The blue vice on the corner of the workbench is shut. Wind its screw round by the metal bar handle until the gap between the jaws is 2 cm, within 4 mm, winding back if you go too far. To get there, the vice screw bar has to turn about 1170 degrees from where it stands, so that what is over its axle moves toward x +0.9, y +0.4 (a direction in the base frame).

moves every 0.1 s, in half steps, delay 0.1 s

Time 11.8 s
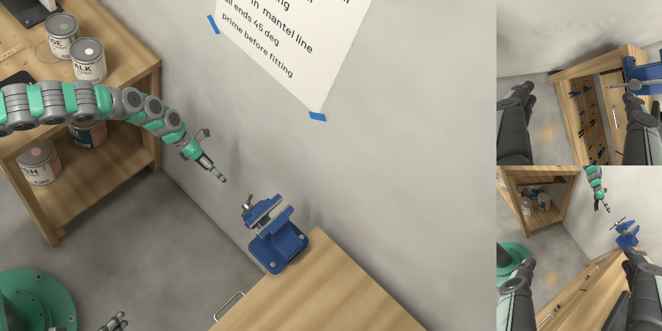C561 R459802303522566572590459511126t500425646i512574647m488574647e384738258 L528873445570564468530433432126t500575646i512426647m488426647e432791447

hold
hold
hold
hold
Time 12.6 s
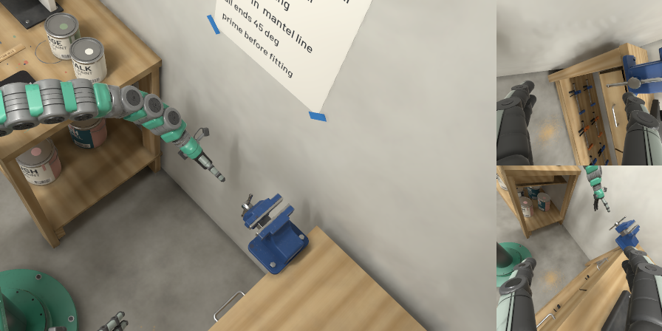C561 R459802303522566572590459511126t500425646i512574647m488574647e384738258 L528873444570564468530433432126t500575646i512426647m488426647e432791447

hold
hold
hold
hold
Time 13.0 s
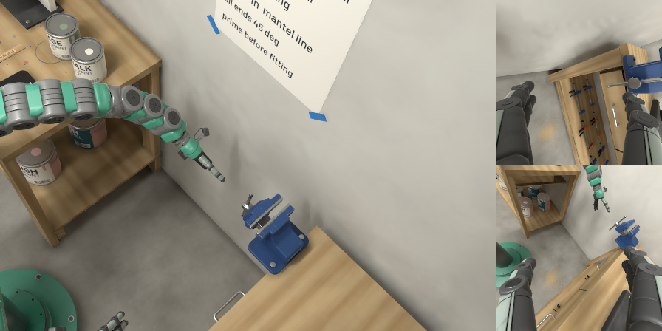C561 R459802303522566572590459511126t500425646i512574647m488574647e384738258 L528873444570564468530433432126t500575646i512426647m488426647e432791447

done
